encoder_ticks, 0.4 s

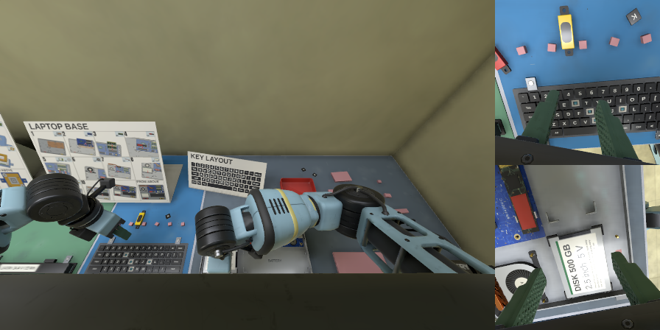R joints 80 3 -90 111 -122 100 15, 276 61 59, 0 0 -100, -100 0 0, 75. L joints 98 83 -99 130 73 -74 32, 330 373 89, 0 1 -100, -32 -95 0, 42. Torso joints 441. Base. Head 0 50. Camera 171 1 586, 64 0 -77, 0 -100 0
2954,2085,1022,3314,661,3180,2223,75,3167,2988,922,3531,2878,1204,2409,42,441,0,0,2048,2047,2621

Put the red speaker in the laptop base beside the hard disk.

2970,2277,1040,3481,684,3177,2196,75,3154,3009,937,3368,2940,1245,1911,100,441,0,0,2048,2048,2620
